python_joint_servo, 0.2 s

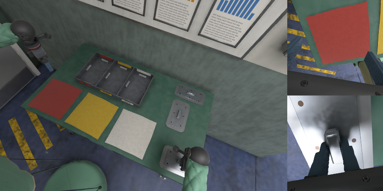R joints -22 45 13 110 47 -91 -88, 468 -616 879, 0 0 -100, 100 6 0, 22. L joints 29 55 -40 123 61 -102 27, 598 308 1063, 0 0 -100, -41 -91 -1, 110. Torso joints 916. Base. Camera 267 -377 1735, 50 13 -86, 40 -91 10
right.servo_j([-0.384, 0.792, 0.230, 1.920, 0.812, -1.589, -1.537])
right.gripper.move(0.022)
left.servo_j([0.507, 0.955, -0.699, 2.153, 1.062, -1.774, 0.463])
left.gripper.move(0.110)
torso.move(0.916)
base.move(0.000, 0.000, 0.000)

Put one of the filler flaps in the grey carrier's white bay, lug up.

right.servo_j([-0.285, 0.752, 0.184, 1.949, 0.774, -1.682, -1.361])
right.gripper.move(0.001)
left.servo_j([0.507, 0.955, -0.699, 2.152, 1.062, -1.775, 0.463])
